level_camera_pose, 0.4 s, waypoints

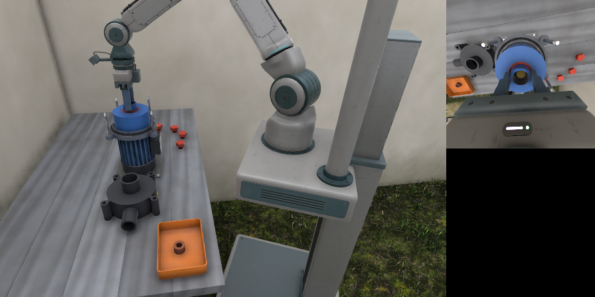R -303 385 900, -1 100 -1, -10 0 99, 43. Base. Camera 1401, 1 52 85, 100 -2 0
R424596475499600499490500599043 B500500500

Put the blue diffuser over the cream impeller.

R424598475499600499490500599034
